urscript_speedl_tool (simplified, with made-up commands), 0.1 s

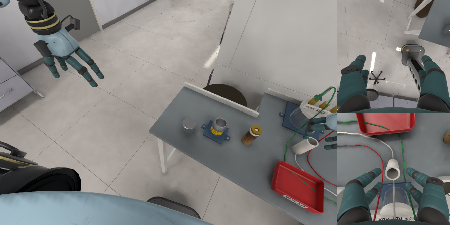R 551 499 237, 0 100 0, -80 0 60, 50, tips 18 -33 131, 19 33 131, -19 33 131, -19 -33 131. L -276 300 352, 0 100 0, 96 0 -29, 112, tips 19 66 131, 19 -66 131, -19 -66 131, -19 66 131. Base. Camera 617, 0 82 58, 100 0 0

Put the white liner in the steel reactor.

right: speedl(in_tool([0.002, -0.006, 0.072, 0.04, -0.02, 0.00]), a=5)
right: rq_move(203)
right: set_thumb([0.000, 0.018, 0.000])
right: set_index([0.000, -0.024, -0.005])
right: set_middle([0.000, -0.023, -0.005])
right: set_ring([0.000, 0.024, -0.005])
left: speedl(in_tool([0.000, 0.000, 0.000, 0.00, 0.00, 0.00]), a=5)
left: rq_move(0)
left: set_thumb([0.000, 0.000, 0.000])
left: set_index([0.000, 0.000, 0.000])
left: set_middle([0.000, 0.000, 0.000])
left: set_ring([0.000, 0.000, 0.000])
set_base([0.000, 0.000, 0.00])
